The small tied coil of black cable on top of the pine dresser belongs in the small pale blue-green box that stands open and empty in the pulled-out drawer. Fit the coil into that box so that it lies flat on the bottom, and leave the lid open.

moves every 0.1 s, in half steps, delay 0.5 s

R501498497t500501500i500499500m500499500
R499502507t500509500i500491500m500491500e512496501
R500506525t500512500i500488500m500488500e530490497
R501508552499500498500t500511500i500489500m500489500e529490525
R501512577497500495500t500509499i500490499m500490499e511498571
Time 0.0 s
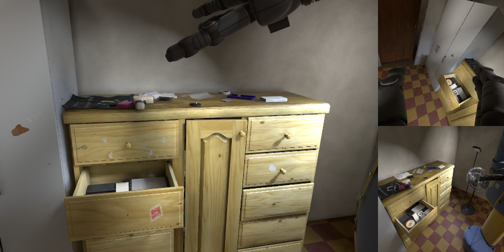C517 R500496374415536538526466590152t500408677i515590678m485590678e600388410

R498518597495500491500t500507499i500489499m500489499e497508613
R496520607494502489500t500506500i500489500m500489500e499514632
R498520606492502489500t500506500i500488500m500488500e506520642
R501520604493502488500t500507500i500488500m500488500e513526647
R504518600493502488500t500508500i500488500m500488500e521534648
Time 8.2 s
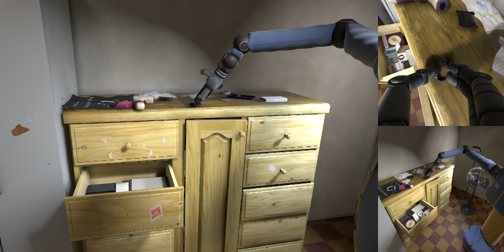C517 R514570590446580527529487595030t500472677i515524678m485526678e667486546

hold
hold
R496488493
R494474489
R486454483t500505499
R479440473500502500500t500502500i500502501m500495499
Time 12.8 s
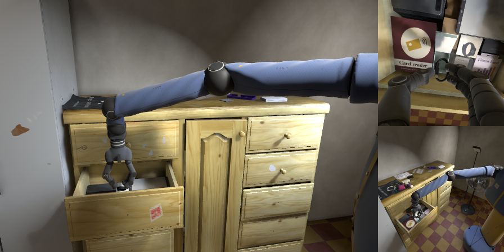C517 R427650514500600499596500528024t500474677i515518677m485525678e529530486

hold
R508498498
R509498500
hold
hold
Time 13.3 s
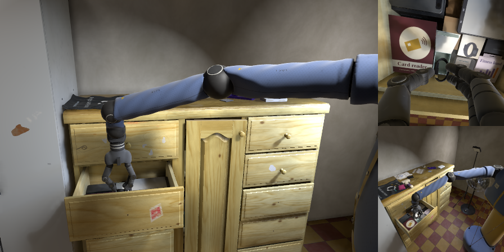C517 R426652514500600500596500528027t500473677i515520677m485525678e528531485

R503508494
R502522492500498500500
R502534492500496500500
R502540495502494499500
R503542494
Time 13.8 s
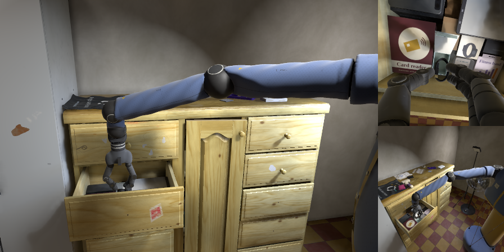C517 R427652515500600500596500528027t500474677i515520677m485525678e529531486

R503536494m500494498
R505530497501500502500
R504524495
R506518499m500495499
R506516494
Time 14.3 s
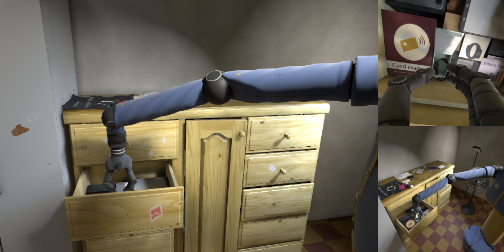C517 R427659514501600499595500531027t500474677i515520677m485525678e527537481

R506510494
R506504494
hold
hold
hold
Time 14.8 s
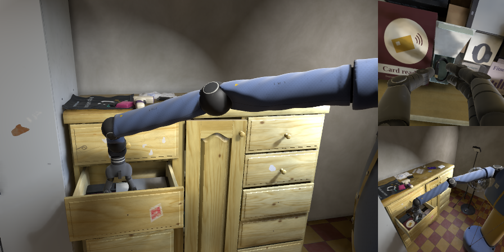C517 R426668514500600500595500531027t500474677i515520677m485525678e525545475

hold
R509498495
R511496494
hold
hold
R508496493
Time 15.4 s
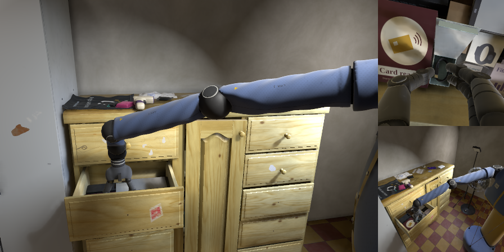C517 R426670514500600500595500531027t500474677i515520677m485525678e525547474

hold
Rt500502499m500496499
Rt500501500m500499500
R507496496500498500500t500499500i500501500m500501500
R507494496t500498500i500503500m500502500
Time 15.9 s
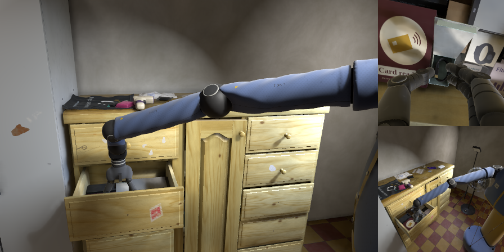C517 R426670514500600500595500531027t500474677i515520677m485525678e525546475

Rt500496500i500504500m500503500
R509492495t500495500i500505500m500505500
R509490495t500489500i500514501m500512500
R507484496t500482500i500522501m500518500
R506476494500502500500t500476500i500528501m500524500
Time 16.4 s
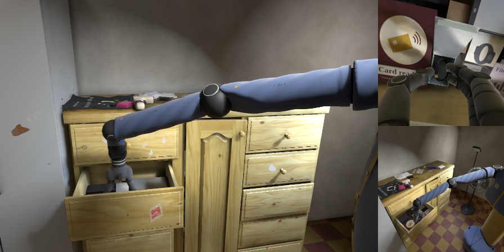C517 R426670514500600500595500532029t500472677i515521677m485527678e525546475

R509454495t500477500i500526500m500523500
R511434494
R512412496501500502500m500508499
R515406494502500504500i500504500
R515420494506500511500
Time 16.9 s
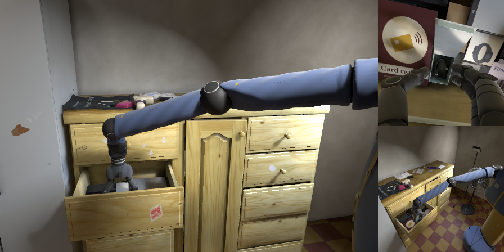C517 R426668514500600500595500532059t500458677i515538678m485541679e526544477

R512440493508500519500
R512446493511500524500
R511442492511500528500
R514438488512500530500
R518436488513500532500
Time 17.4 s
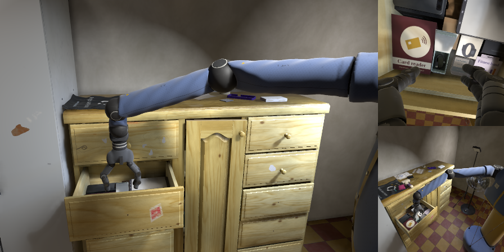C517 R428648513497600502595502531098t500439677i515559678m485560678e533527492

R522436486513498532500
R526440486514498531500
R524444485512500527500
R520458487507500517500
R513472491502500508500
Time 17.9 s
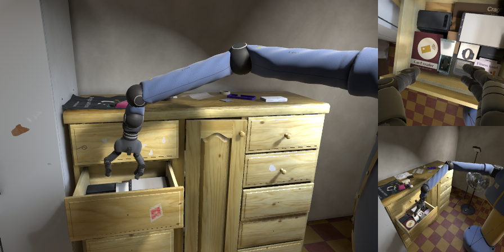C517 R431632512473595514592522533099t500439677i515560678m485560678e553512515

R506486494
hold
hold
hold
hold
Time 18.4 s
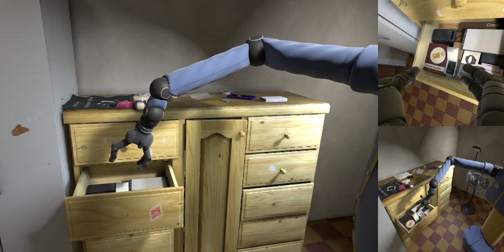C517 R437618509452585523585539536099t500439677i515560678m485560678e572504528

R498496496
R494496497
R495498498
hold
hold
hold
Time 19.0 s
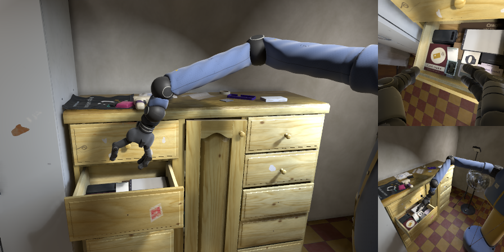C517 R437618509452585523585539536099t500439677i515560678m485560678e572504529

hold
hold
hold
hold
hold
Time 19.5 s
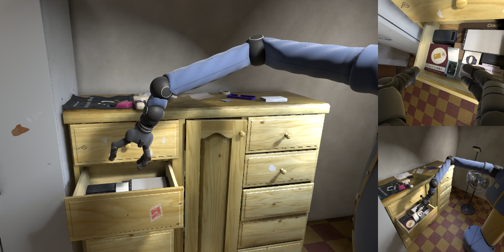C517 R436618509452585522585539536099t500439677i515560678m485560678e571505528

hold
hold
hold
hold
hold
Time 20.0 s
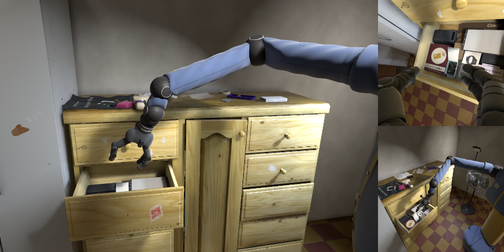C517 R436618509452585522585539536099t500439677i515560678m485560678e571505528

done
